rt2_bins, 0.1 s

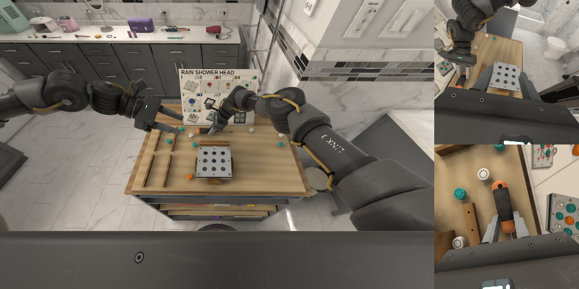R 660 38 31, 1 50 -87, 100 -2 0, 29. L 469 134 284, -1 -87 -50, -100 1 0, 56. Base. Head 0 54. Camera 123 1 647, 58 0 -81, 0 -100 0

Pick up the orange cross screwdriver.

0 120 127 139 133 128 128 255 128 128 128 128 128 128 126 128 128 128 128 128
